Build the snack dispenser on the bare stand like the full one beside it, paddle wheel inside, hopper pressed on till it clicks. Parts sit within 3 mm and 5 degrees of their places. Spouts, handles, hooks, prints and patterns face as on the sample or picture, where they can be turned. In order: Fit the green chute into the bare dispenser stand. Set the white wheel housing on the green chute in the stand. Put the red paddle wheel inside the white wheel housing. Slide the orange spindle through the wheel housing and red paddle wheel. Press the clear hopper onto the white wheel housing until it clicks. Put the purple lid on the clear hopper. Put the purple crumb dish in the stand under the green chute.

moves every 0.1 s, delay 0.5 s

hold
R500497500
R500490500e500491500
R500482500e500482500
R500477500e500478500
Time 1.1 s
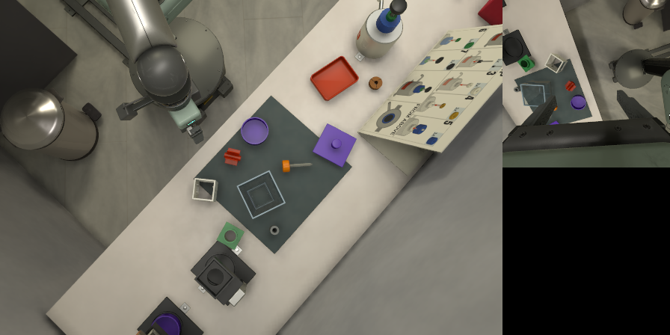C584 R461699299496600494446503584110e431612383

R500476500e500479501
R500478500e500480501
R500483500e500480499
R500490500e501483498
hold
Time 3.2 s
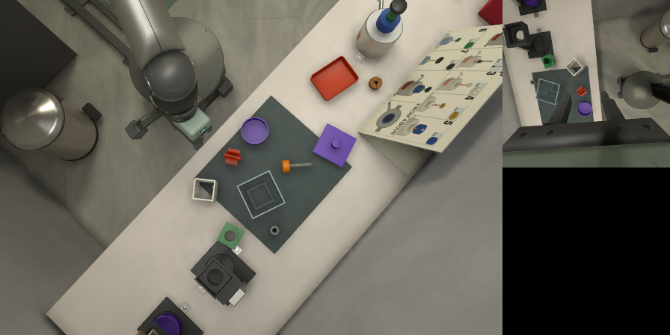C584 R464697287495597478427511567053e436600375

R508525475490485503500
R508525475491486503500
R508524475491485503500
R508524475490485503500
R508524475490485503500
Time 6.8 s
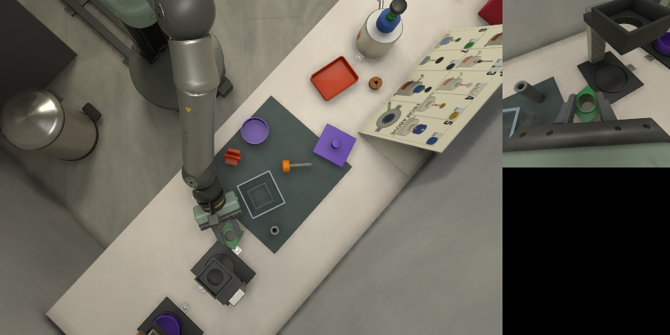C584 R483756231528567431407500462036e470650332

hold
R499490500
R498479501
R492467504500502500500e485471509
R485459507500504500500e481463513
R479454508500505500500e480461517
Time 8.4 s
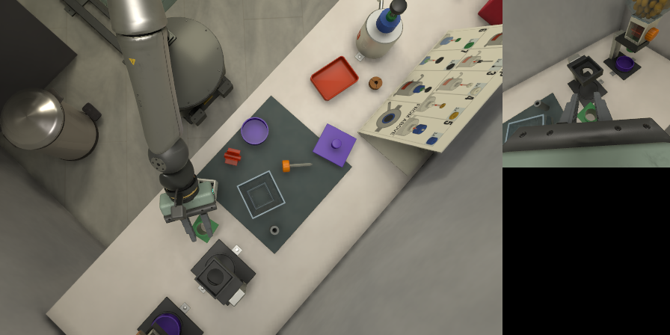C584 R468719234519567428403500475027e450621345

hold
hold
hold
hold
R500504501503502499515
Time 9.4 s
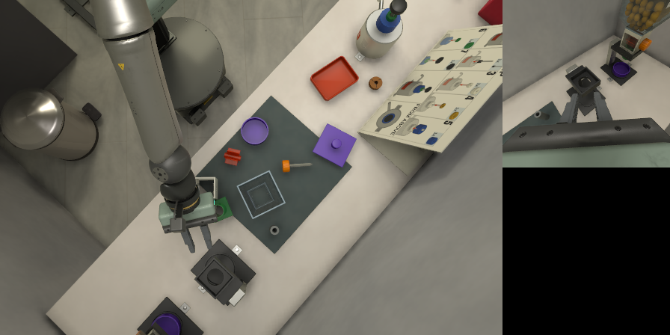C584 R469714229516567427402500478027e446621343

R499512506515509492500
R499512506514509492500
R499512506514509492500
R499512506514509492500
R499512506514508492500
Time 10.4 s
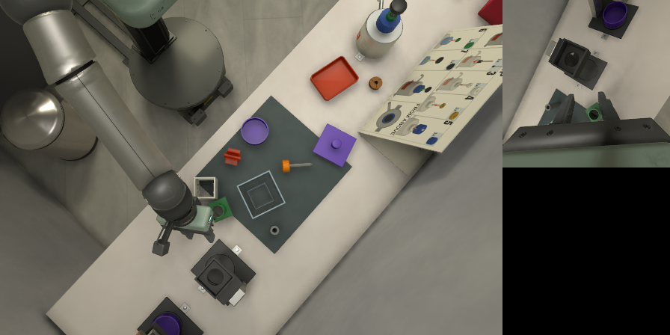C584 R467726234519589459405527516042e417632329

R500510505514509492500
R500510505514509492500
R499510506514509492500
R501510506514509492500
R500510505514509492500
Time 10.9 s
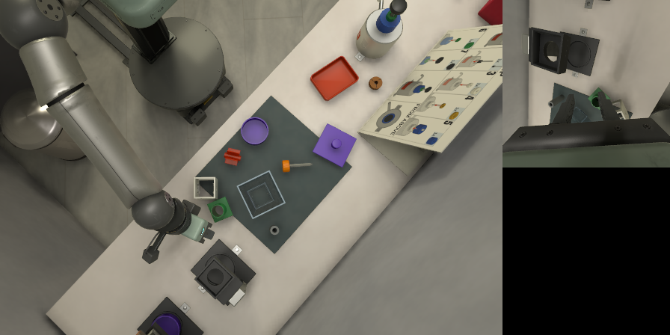C584 R467732238528594480415534540042e412641323

R500510505514509493500
R500509505514509493500
R501509505514509492500
R500509505514509492500
R500509505514509492500
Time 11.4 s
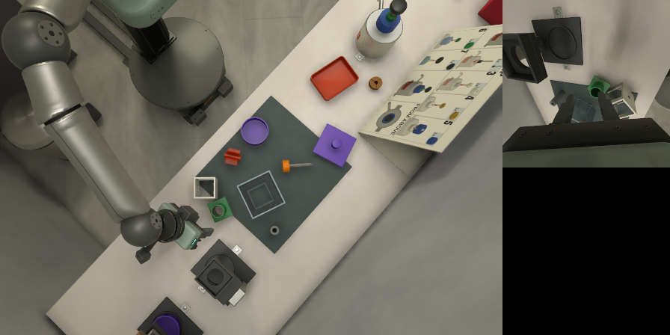C584 R467738241540592499429532563042e408652318

R501509505514509492500
R500509505514510492500
R500508504514510492500
R500508504514509492500
R501508504513508493500
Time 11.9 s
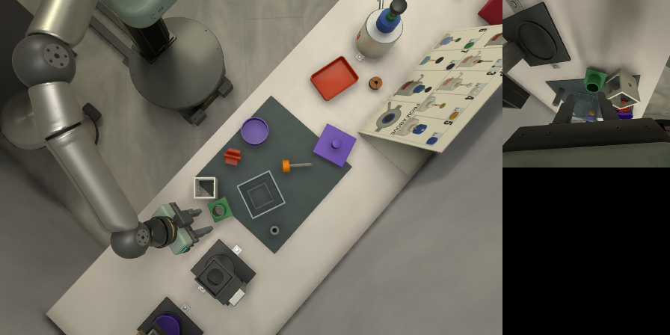C584 R467743244554583515445521581042e405663315

R500507503511507493500
R500505502509506495500
R500503501506504497500
hold
hold
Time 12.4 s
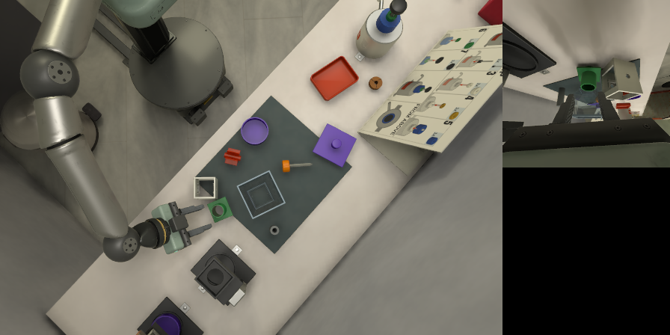C584 R467748246569568524464505593042e402675313

R500500500500500500500
hold
R501501500
R505506502
R510512503501500501500
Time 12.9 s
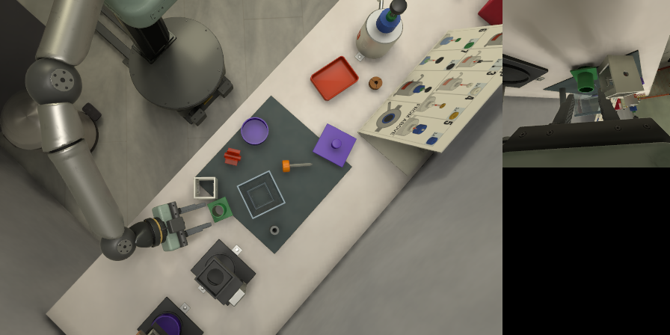C584 R467750247577559526472494596042e400681312

R515517505
R516519505500499501500
R513515505
R508509503
R503504502
hold
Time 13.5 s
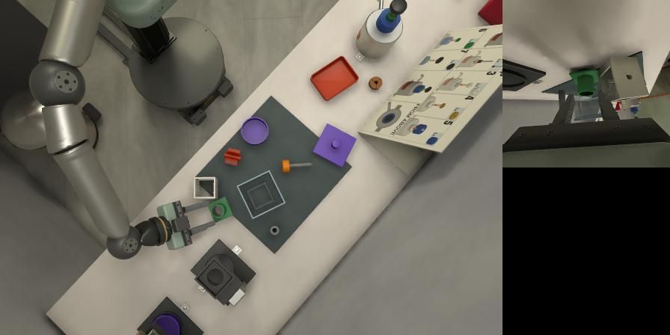C584 R470753248576559527472493596042e401682312

hold
R500500499500501500483
hold
R500500500500500500500
hold
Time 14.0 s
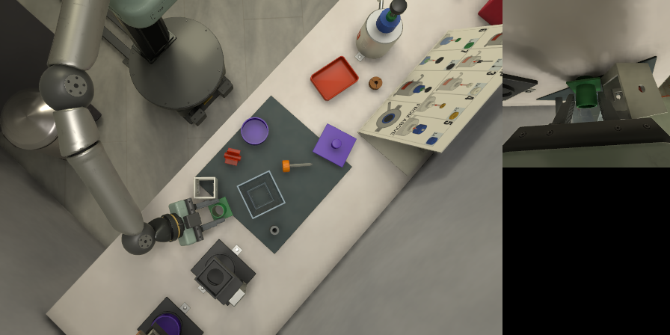C584 R475759250576559527471493596042e404686311

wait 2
R499490498499500500500
R498479496498499502500
R497472495493497505500
R497471497489495508500
R495471498487494510500
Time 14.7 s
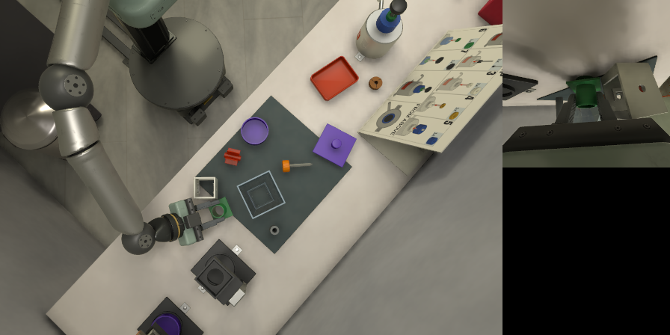C584 R475759250576559527472493596036e404685311

R495473499486494511500
R496474499486494511500
R496474498486493511500
R496476498486493511500
R496478499486494510500
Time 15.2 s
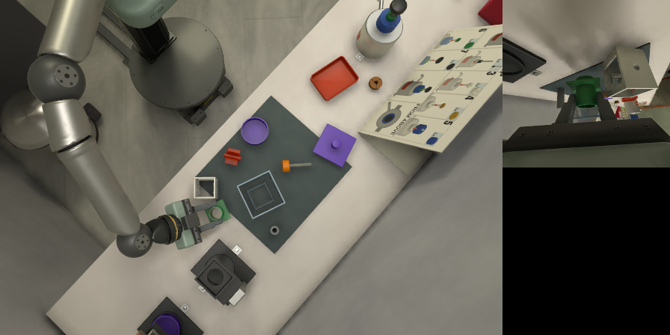C584 R474748248570567524468500595036e404674313

R494480499486494510500
R493483498485494511500
R493486499486494511500
R492488499486494510500
R490492499486494510500
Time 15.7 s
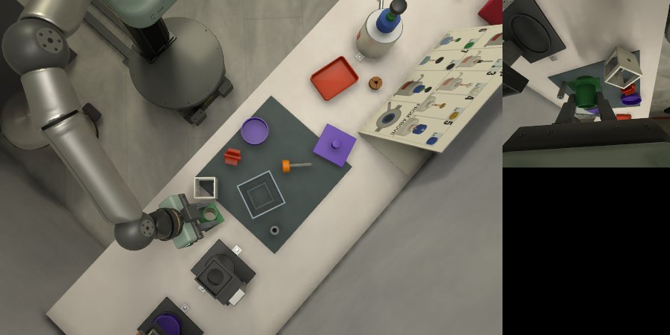C584 R472734247552585511455517588036e407652318

R490496500486494511500
R489501500486494511500
R487506500486494511500
R485512501486494510500
R484517501485494510500
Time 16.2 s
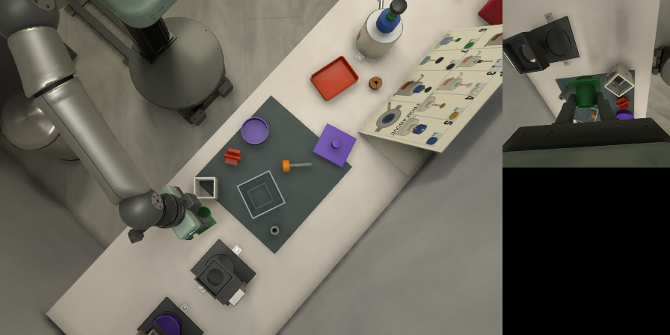C584 R468725247534593491441529575036e411636327

R483520501485494511500
R484521502486494511500
R487519502488495509500
R488517501490496508500
R489516501491496507500
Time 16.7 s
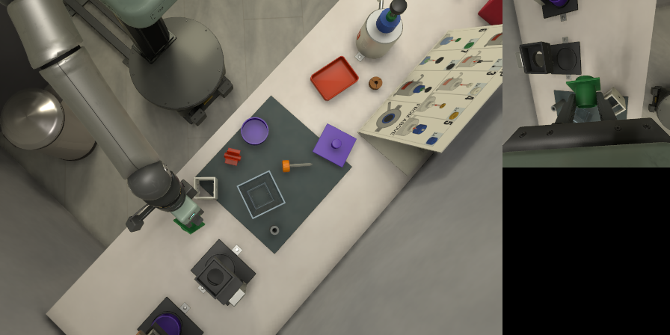C584 R461727247518593468426534559036e416625334

R490515502491496507500
R490514501491497507500
R490513500490497508500
R487516500488496509500
R486518501486495510500
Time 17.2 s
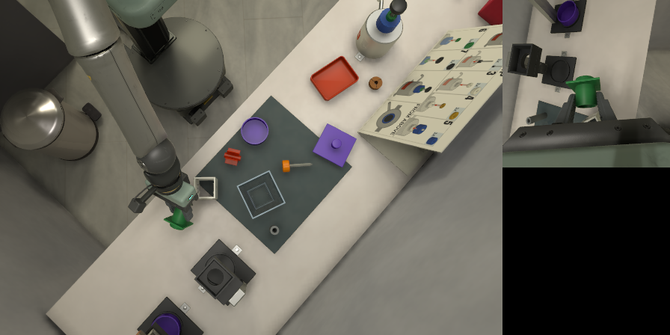C584 R453738248506585448415532542036e434622338

R485520501485494511500
R485520501485494511500
R486519501485495511500
R488518501487495509500
R491514501491496507500
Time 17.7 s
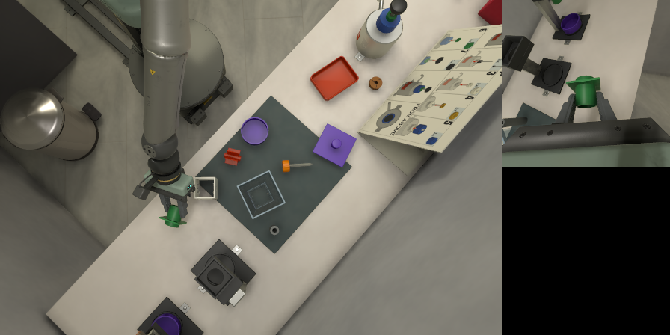C584 R448747249500575433408526530036e469634343

R493509501494498504500
R497504501497499502500
hold
hold
hold
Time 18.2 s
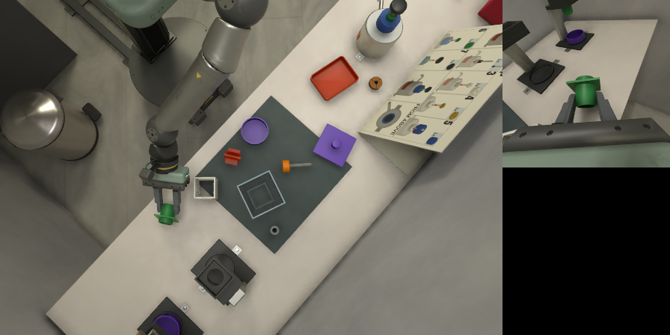C584 R441757249496554416402513513036e494668346

R500506500
R500512500501500499500
R500512500
R500508500
R500505501
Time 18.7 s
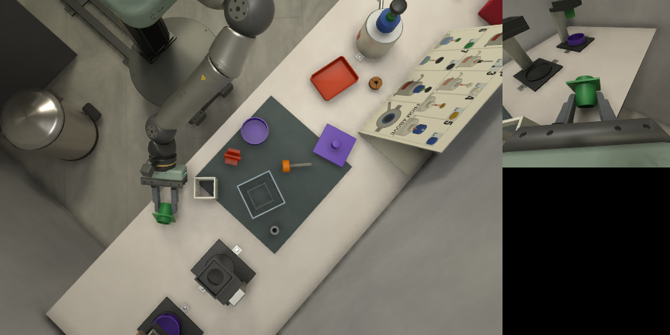C584 R439759249496549413401510510036e497676347

R500502500501500500510
hold
hold
hold
R500498501
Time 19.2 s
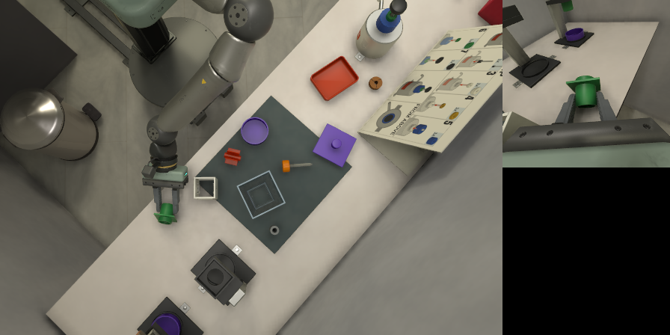C584 R439764249496550413401511511036e496679346

R501490505
R501481509
R500478510503498499500
R498480508507496497500
R494486502511494495500
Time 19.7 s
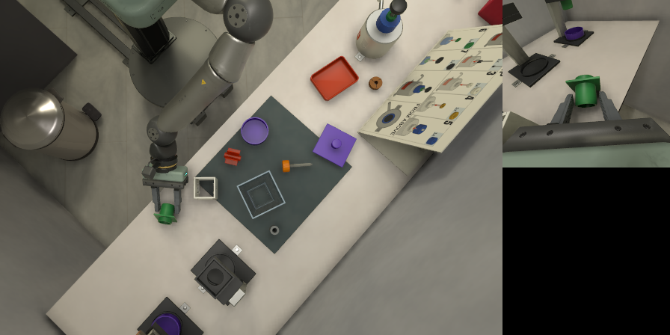C584 R439764249496550414401511511046e496679346

R493493498515493494500
R493496496517492494500
R494495497516491494500
R494495496516491494500
R494496496517492494500
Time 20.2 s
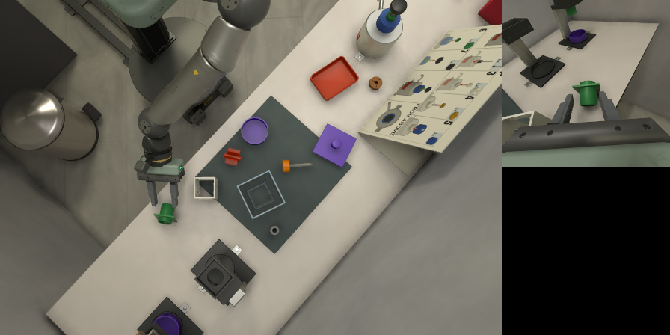C584 R438755254501556417401513507046e494667347

R494497495517492494500
R495498494516491494500
R496500493516491494500
R497501493517492494500
R499502492517492494500
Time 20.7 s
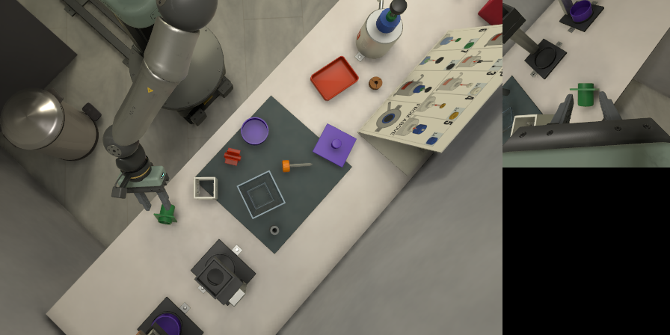C584 R435752251520577439403524498046e471646336

R499503492516491494500
R500503492516491493500
R500503492516492493500
R501504492516492494500
R501504491515492494500
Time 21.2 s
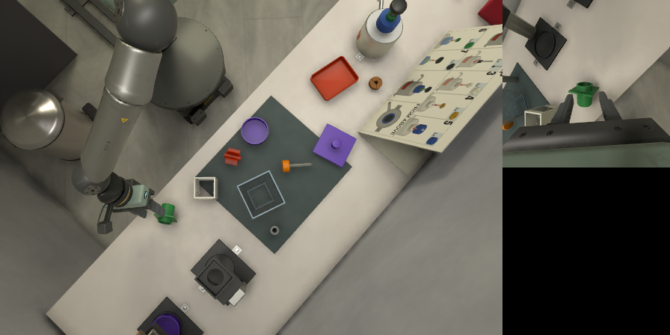C584 R433751247537588470407536493046e455647326

R501503491515493494500
R501502492514493494500
R502502494510494496500
R502501496505497497500
R502500498502499498500
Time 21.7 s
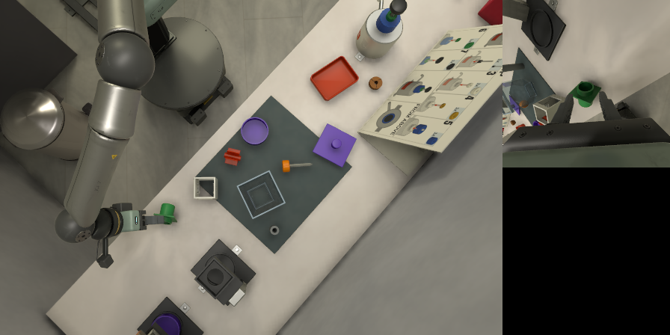C584 R433753243549587504414550492046e441663315

R500500499
hold
hold
R504505501
R508510502
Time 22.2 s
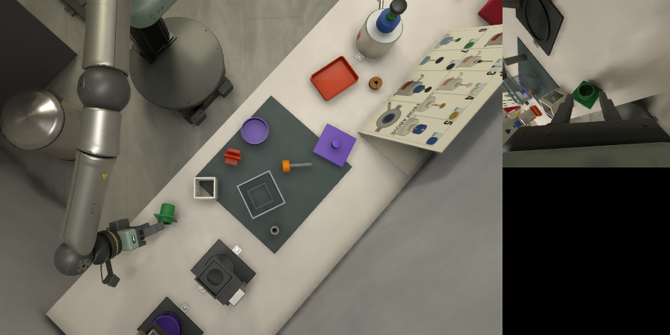C584 R433754240554580526418557494046e424684310

R511515502501499500500
R511516502
R508513502
R506507502
R503504501
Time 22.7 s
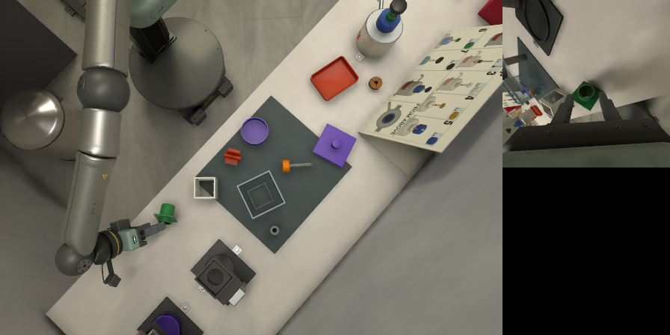C584 R434756240555580526419558494046e423685310

hold
hold
R499500500500500500482
hold
hold
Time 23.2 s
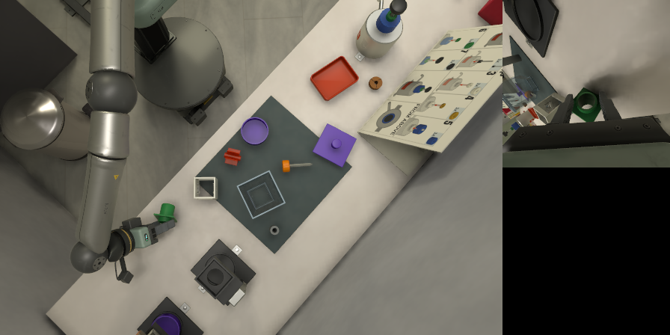C584 R439762241555579527419558494046e426689310

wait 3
R501490500
R502479500499501501500
R505472497494503504500
R509471495489505506500
R512473495486506507500
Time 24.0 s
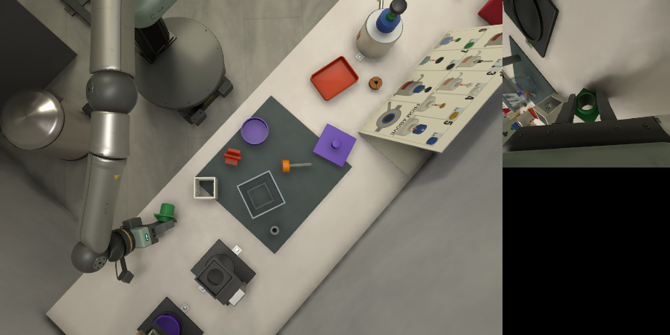C584 R439762241555579527419558494036e426689310

R512477495485506507500
R512478494485507507500
R513478493485507508500
R513478493485507508500
R513478493484507507500
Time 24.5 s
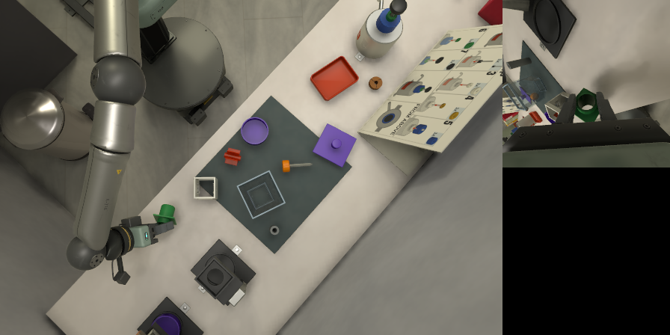C584 R441751240552584517416554493036e436674312

R513478492484507507500
R514479492485506508500
R515480492485506508500
R515479491485507507500
R516479491485507507500e526491524
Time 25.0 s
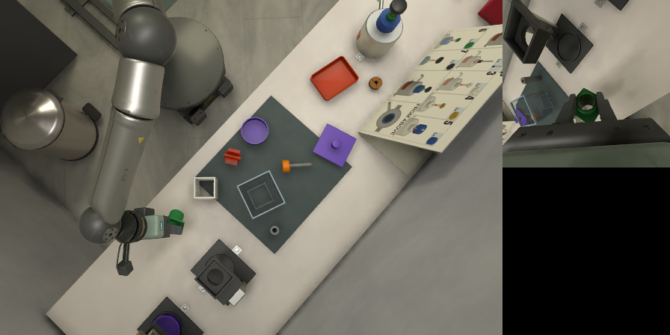C584 R448739237540591486408539491036e455652323

R516481490485507507500e526495524
R517482490484507507500
R517483490484507507500
R517485489484507508500
R517488488485507508500
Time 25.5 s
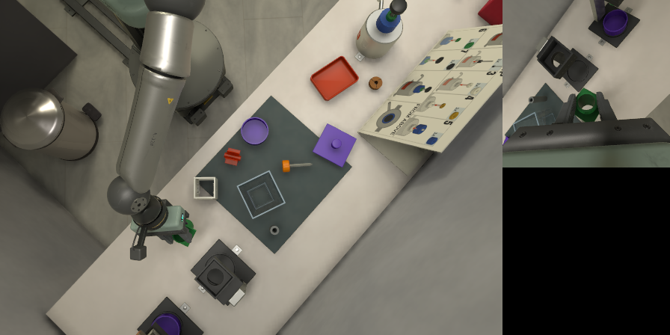C584 R456727232524586455403523494036e468641337

R517491488486506506500
R515494489487506506500
R511497491490504504500
R508499494494502503500
R503500497
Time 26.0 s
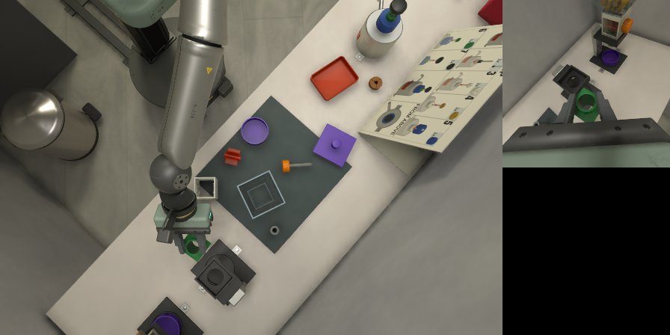C584 R465717226505571430400509502036e481640349

hold
hold
hold
R502500489499500500500e502511494
R504500477e502522487
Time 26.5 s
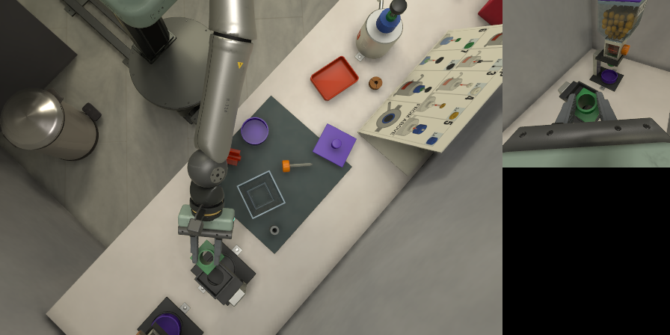C584 R472714221492555417401500510036e489647352

R506502470e501530482
R506504471499499500500e499530481
R504513481e497522485
R502522493e497512491
R501524499e497507494
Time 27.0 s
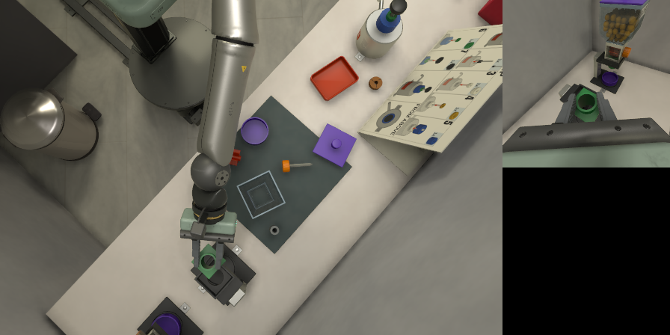C584 R473714218491554416401500510036e490649351

R501523500e497505495
R500519500e497505495
R500514500e498504496
R500511501e499503497
R500509501
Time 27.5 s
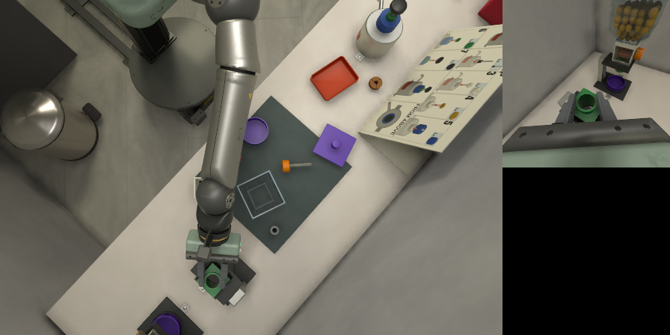C584 R474722208492554416400500509036e489662343

R500505500
hold
hold
R500502500501500500510
R500502500501500500506
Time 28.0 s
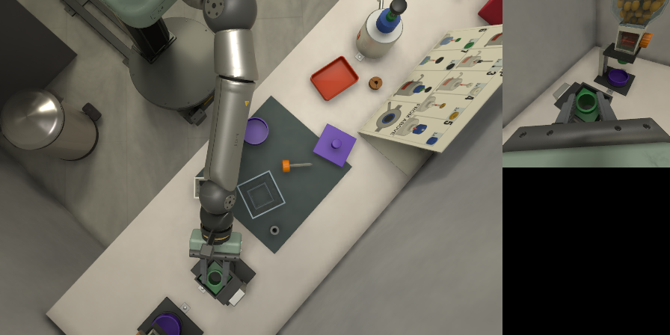C584 R475730208492553416400500509036e488664341

hold
hold
hold
hold
R500493500
R500484501
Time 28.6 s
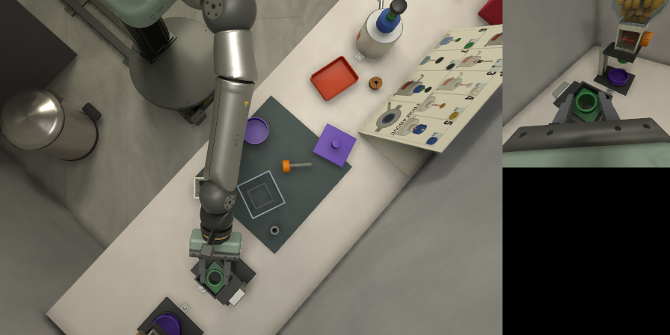C584 R474731208492554416400500509042e488665340

R498480507
R497485514500500500532
R496494523500499500500e512489519
R495501531501499500500e524503527
R496506536501498500500e528511531
R494510542501498500500e530517535
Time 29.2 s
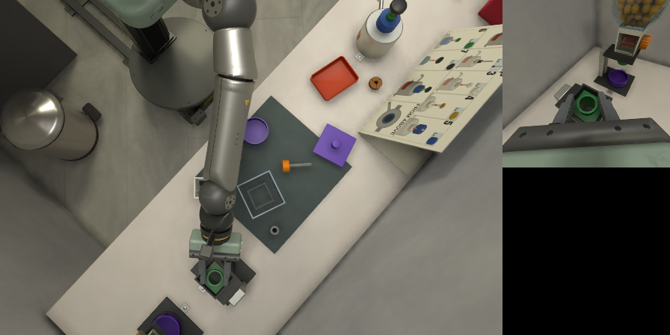C584 R475727208492554416400500509042e488663341

R493514547501498500500
R494516549
R492519549501499500500
R493521548501498500500
R493522547501498500500
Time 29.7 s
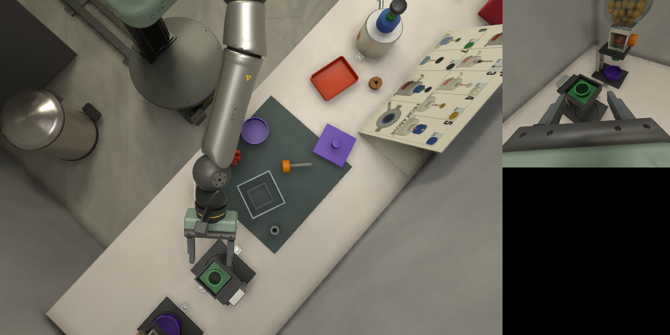C584 R473725222494555417400500507074e496660353

R494523545502498500500
R494521540
R495516528501499500500
R498510517
R499505507
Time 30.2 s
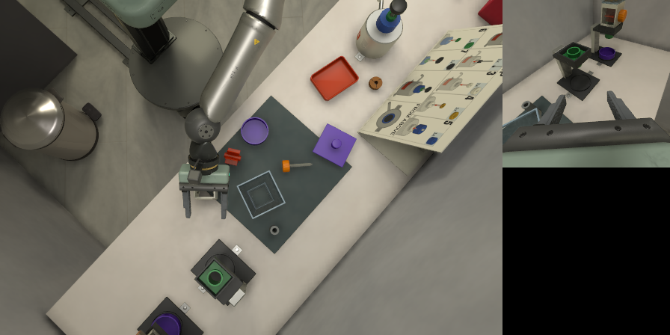C584 R469734249497556417400500503074e510672373

R500502502
hold
R500500500
R500501498
R500508494
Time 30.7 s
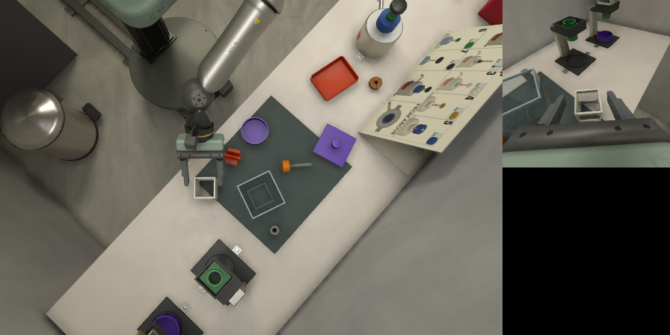C584 R466743267500557418400500501074e515681386

R500515489
R499520484
R500522482
R500518486
R500511492
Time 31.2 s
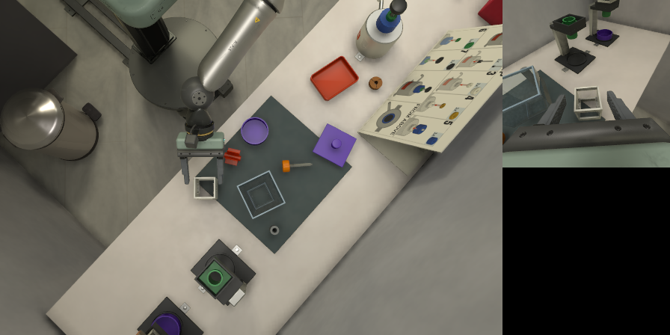C584 R466744267499557418400500501074e515681386

hold
hold
R500500500500500500472
hold
hold
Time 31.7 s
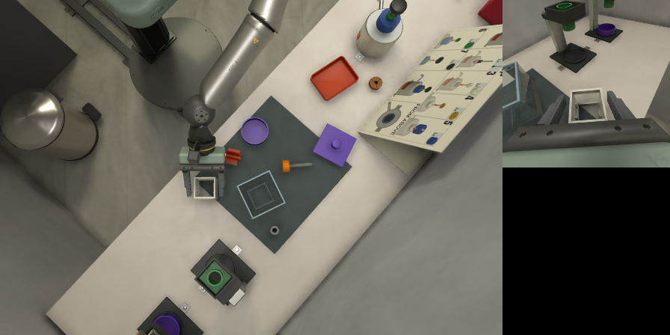C584 R466753259499557418400500501074e514690379

hold
hold
hold
R500491500
R499480499
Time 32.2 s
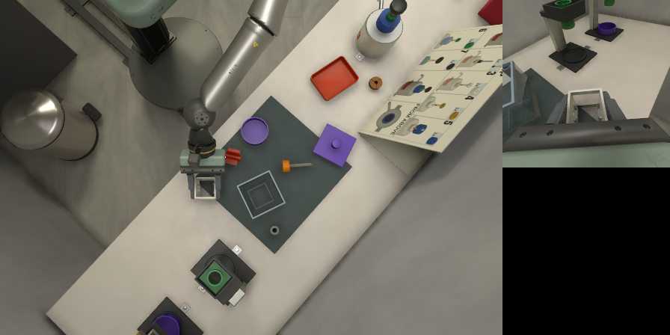C584 R466755259499557418400500501056e514691378

R498468492500504500500e498468497
R497460485500509500500
R497458479500512500500
R496459475500514500500
R497464473501514500500
R498468474501513500500
R500470471499513500500
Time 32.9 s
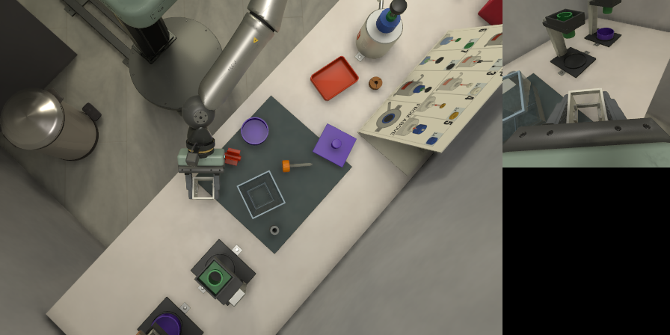C584 R466747257497557418400500503056e513683377

R502469468499512500500
R503471464499513500500
R505478461500514500500
R508487458500514500500
R509492458500514500500
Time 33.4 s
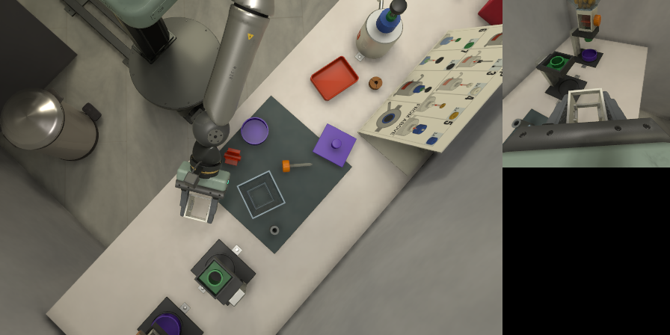C584 R464726244477558422404500528056e497646365

R510496460500513500500
R509500467500511500500
R508502473499508500500
R507503480499506500500
R504507488
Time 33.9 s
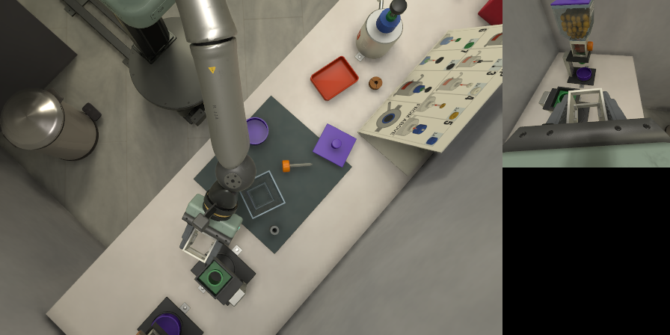C584 R466713223458557430414500552056e473638343

R502506494499501500500
hold
R501500500
hold
hold
